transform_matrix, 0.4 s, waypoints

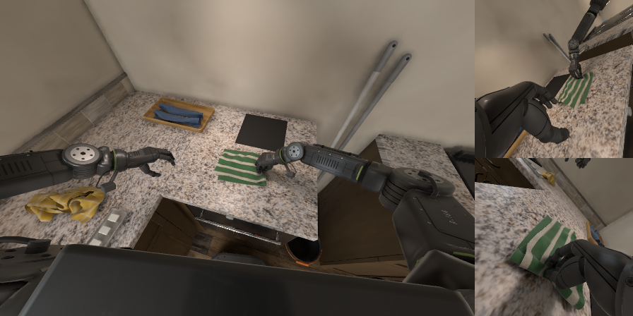R 507 -68 927, 6 6 -100, 14 99 7, 0, tips 15 37 102, 23 48 104, 3 48 104, -11 45 103, -23 47 92. L 381 280 1087, 13 -29 -95, -67 68 -30, 47, tips 13 -9 104, 18 -69 105, 3 -70 105, -11 -70 102, -23 -72 92. Base. Head 6 54. Camera 125 9 1543, 58 6 -81, 10 -100 0
right matrix: -0.988 0.141 0.057 0.507 0.145 0.988 0.061 -0.068 -0.048 0.069 -0.997 0.927; gripper: 0.000; thumb: 0.015 0.037 0.102; index: 0.023 0.048 0.104; middle: 0.003 0.048 0.104; ring: -0.011 0.045 0.103; little: -0.023 0.047 0.092
left matrix: -0.734 -0.667 0.129 0.381 -0.671 0.683 -0.288 0.280 0.104 -0.298 -0.949 1.087; gripper: 0.047; thumb: 0.013 -0.009 0.104; index: 0.018 -0.069 0.105; middle: 0.003 -0.070 0.105; ring: -0.011 -0.070 0.102; little: -0.023 -0.072 0.092
base: 0.000 0.000 0.000
head: 0.100 0.948

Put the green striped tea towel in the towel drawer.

right matrix: -0.989 0.140 0.057 0.506 0.143 0.988 0.059 -0.068 -0.048 0.066 -0.997 0.925; thumb: 0.017 0.064 0.086; index: 0.016 0.032 0.097; middle: 0.004 0.040 0.100; ring: -0.010 0.044 0.102; little: -0.023 0.046 0.092
left matrix: -0.734 -0.667 0.129 0.382 -0.671 0.683 -0.288 0.280 0.104 -0.298 -0.949 1.087; middle: 0.003 -0.069 0.105; ring: -0.011 -0.069 0.102; little: -0.023 -0.071 0.092
